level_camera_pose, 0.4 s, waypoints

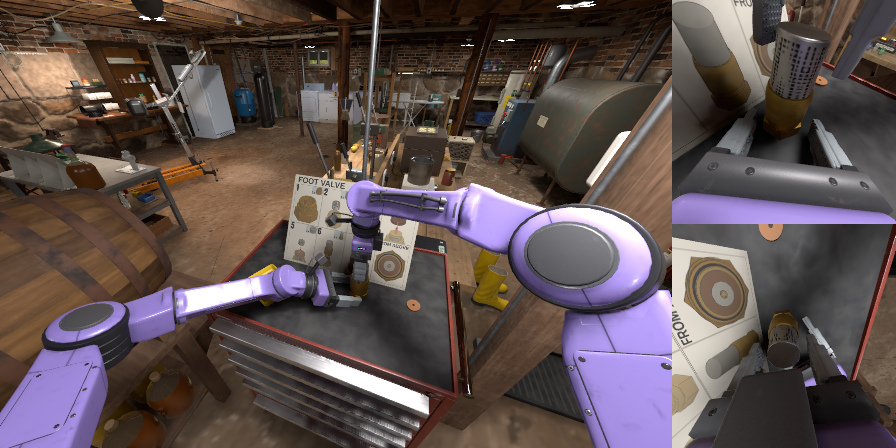R 70 450 436, 0 100 0, -22 0 -97, 62. L 47 542 430, 89 41 21, 23 0 -97, 72. Base. Camera 565, 0 58 82, 100 0 0
R518613359500600500478500403062 L512636358589541521523500403072 B500500500

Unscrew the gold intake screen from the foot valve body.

R518617359500600500477500403062 L513636358589541522524500403072
